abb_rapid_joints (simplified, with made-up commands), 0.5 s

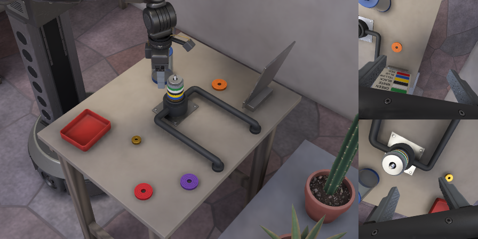R joints 114 3 -119 70 -72 31 -60, 610 -94 196, 0 0 -100, 59 -80 0, 72. L joints 133 17 -132 77 -74 45 141, 590 251 327, 0 0 -100, 0 100 0, 110. Torso joints 692. Base. Camera 1276 -863 1119, -41 53 -74, 79 62 0
T_ROB_R: MoveAbsJ [113.6,3.0,-119.1,70.0,-71.9,31.3,-60.5], v10, fine, tool0;
T_ROB_R: g_MoveTo 72.1;
T_ROB_L: MoveAbsJ [132.7,16.7,-132.3,76.9,-74.1,45.4,141.1], v10, fine, tool0;
T_ROB_L: g_MoveTo 110.0;
Set_torso [691.8];
Set_base [0.0,0.0,0.0];

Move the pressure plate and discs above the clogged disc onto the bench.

T_ROB_R: MoveAbsJ [108.6,-5.4,-119.3,61.2,-70.9,31.0,-43.3], v150, fine, tool0;
T_ROB_L: MoveAbsJ [132.6,16.7,-132.2,76.9,-74.0,45.4,141.1], v10, fine, tool0;
Set_base [-0.1,0.0,0.0];
